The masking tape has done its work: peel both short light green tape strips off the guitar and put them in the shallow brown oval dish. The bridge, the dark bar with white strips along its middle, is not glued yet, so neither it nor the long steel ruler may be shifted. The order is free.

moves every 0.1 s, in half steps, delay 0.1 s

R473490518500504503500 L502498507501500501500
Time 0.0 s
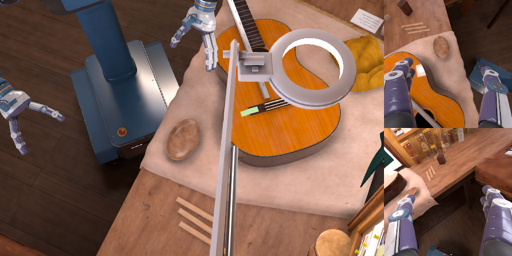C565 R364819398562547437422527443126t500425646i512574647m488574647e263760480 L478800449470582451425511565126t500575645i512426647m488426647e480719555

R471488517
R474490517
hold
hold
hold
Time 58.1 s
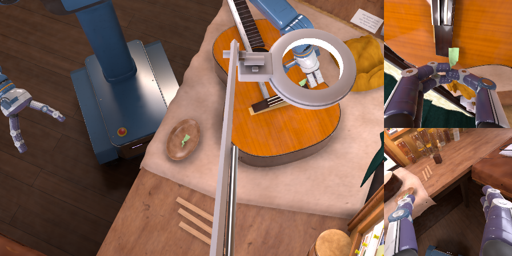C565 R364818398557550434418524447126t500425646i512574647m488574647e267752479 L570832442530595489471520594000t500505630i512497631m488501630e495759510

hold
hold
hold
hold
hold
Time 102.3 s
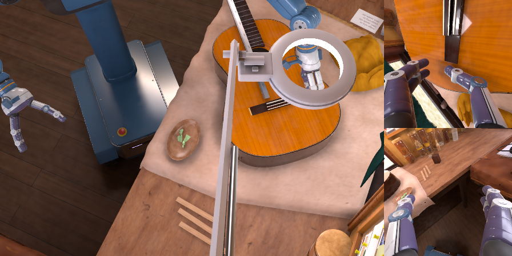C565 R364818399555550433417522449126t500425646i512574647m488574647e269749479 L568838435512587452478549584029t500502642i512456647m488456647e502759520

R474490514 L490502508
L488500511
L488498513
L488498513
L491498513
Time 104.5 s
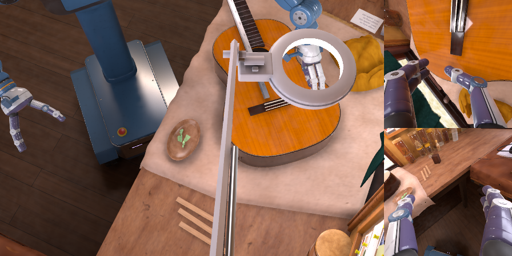C565 R364818399555550433417522449126t500425646i512574647m488574647e269749479 L567829436513587452477550584029t500502642i512456647m488456647e501755522

hold
hold
L495496514
hold
hold
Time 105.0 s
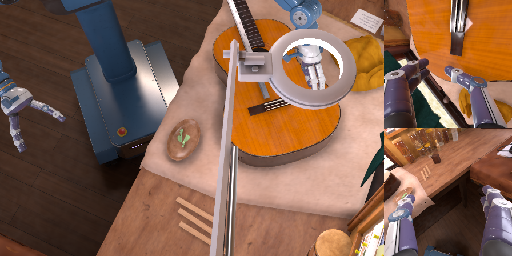C565 R364818399555550433417522449126t500425646i512574647m488574647e269749479 L567829436513587452478550584029t500502642i512456647m488456647e501755522

L495480514t500518504i500494500m500494500
L494460516t500549505i500490500m500490500
L491442522t500547504
L487432526
L480432531t500517498
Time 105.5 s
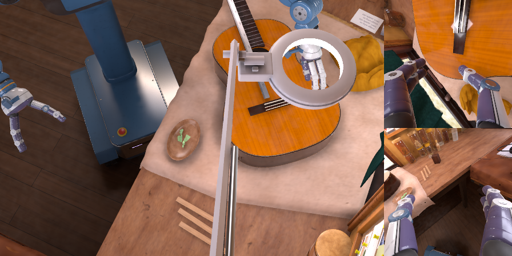C565 R364818399555550433417522449126t500425646i512574647m488574647e269749479 L567823437513586451478550584073t500538648i512448647m488448647e501751525

L475436537
L470444543
L468452547
L471466544
L476478535
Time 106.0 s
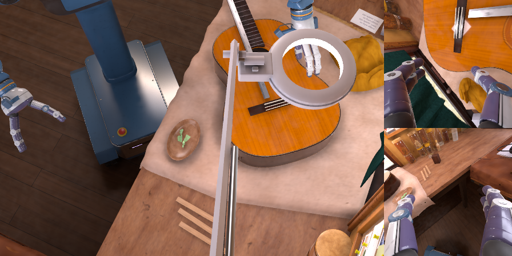C565 R364818399555550433417522449126t500425646i512574647m488574647e269749479 L561807443513586451478551583092t500555646i512446647m488446647e499740538

L486490525
hold
hold
hold
hold
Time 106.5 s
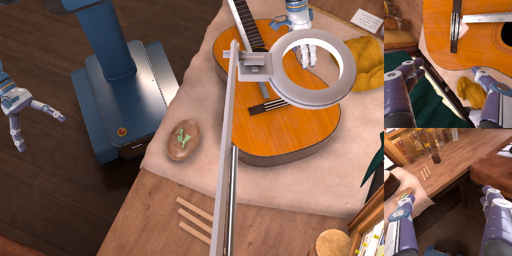C565 R364818399555550433417522449126t500425646i512574647m488574647e269749479 L558805447513587452477550584092t500555646i512446647m488446647e499738543

hold
hold
hold
hold
hold
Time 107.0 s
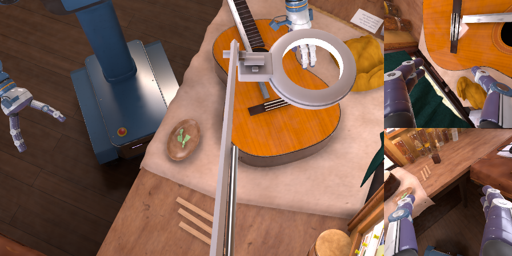C565 R364818399555550433417522449126t500425646i512574647m488574647e269749479 L558805447513587452477550584092t500555646i512446647m488446647e499738543

hold
hold
hold
hold
hold
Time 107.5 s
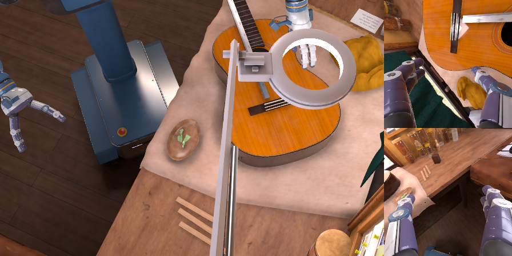C565 R364818399555550433417522449126t500425646i512574647m488574647e269749479 L558805447513587452477550584092t500555646i512446647m488446647e499738543

done
